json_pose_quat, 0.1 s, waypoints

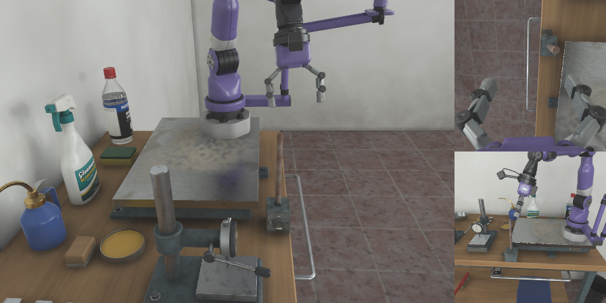R 319 175 271, 30 10 -95, 8 -99 -8, 82. Camera 1014 107 537, -88 -9 -47, -8 100 -4
{"arm": {"position": [0.319, 0.175, 0.271], "rotation": [0.047, -0.987, -0.032, -0.153], "gripper": 0.082}}

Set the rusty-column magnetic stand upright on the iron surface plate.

{"arm": {"position": [0.331, 0.156, 0.262], "rotation": [0.001, -0.982, 0.039, -0.187]}}
